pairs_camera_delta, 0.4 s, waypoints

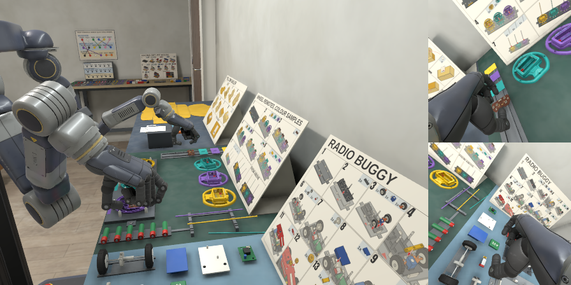R -149 127 558, 2 94 34, 99 -7 15, 28, tips 16 17 107, 16 76 108, 6 44 74, -10 40 66, -21 39 60. L -117 11 1206, 5 93 37, -99 11 -13, 18, tips 17 -24 106, 17 -70 107, 6 -43 74, -10 -40 66, -22 -40 59. Base. Camera 473, -2 -94 -34

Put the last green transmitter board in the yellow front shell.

R: position x=+0 y=+0 z=+0 grip=+1 thumb thumb_x=+0 thumb_y=+0 thumb_z=+0 index index_x=+0 index_y=+0 index_z=+0 middle middle_x=+0 middle_y=+0 middle_z=-1 ring ring_x=+0 ring_y=+0 ring_z=-1 little little_x=+0 little_y=+0 little_z=+0 | L: position x=+17 y=+9 z=+35 rotation rx=-0.7 ry=-0.1 rz=+0.1 grip=+1 thumb thumb_x=+0 thumb_y=+0 thumb_z=+0 index index_x=+0 index_y=+0 index_z=+0 middle middle_x=+0 middle_y=+0 middle_z=+0 ring ring_x=+0 ring_y=+0 ring_z=+0 little little_x=+0 little_y=+0 little_z=+0 | base forward=+0 left=+0 turn_left=+0.0
